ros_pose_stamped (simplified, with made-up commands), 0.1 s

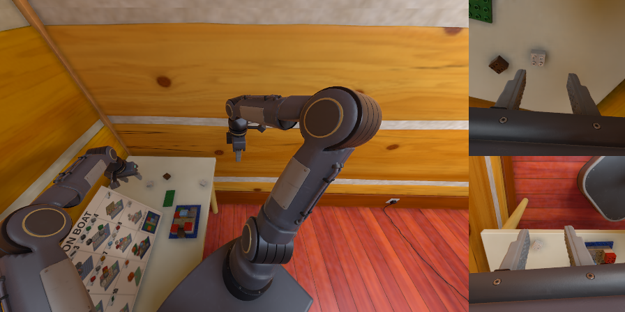R 362 -380 1034, 0 0 -100, -78 63 0, 43. L 685 11 892, 21 -11 -97, 48 88 0, 51. Base. Camera 32 -55 1524, 50 -46 -73, -68 -74 0
right_pose: {position: {x: 0.3623, y: -0.3795, z: 1.0338}, orientation: {x: -0.433, y: 0.901, z: 0.001, w: 0.000}}
right_gripper: {position: 0.0432}
left_pose: {position: {x: 0.6852, y: 0.0113, z: 0.8920}, orientation: {x: 0.243, y: 0.962, z: -0.029, w: 0.118}}
left_gripper: {position: 0.0512}
base: {forward: 0.0000, left: 0.0000, turn_left: 0.000}

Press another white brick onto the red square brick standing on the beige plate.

right_pose: {position: {x: 0.3622, y: -0.3792, z: 1.0339}, orientation: {x: -0.433, y: 0.901, z: 0.001, w: 0.000}}
left_pose: {position: {x: 0.6848, y: 0.0113, z: 0.8922}, orientation: {x: 0.244, y: 0.962, z: -0.028, w: 0.118}}
base: {forward: 0.0003, left: -0.0003, turn_left: 0.000}
